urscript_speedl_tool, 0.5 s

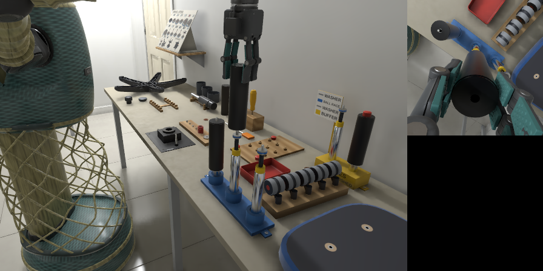R 92 150 714, -1 100 0, 73 1 -68, 47. Base. Camera 561, 0 42 91, 100 0 0

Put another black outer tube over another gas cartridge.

speedl(in_tool([0.011, -0.002, 0.091, 0.00, 0.00, 0.00]), a=5)
rq_move(169)
set_base([0.000, 0.000, 0.000])
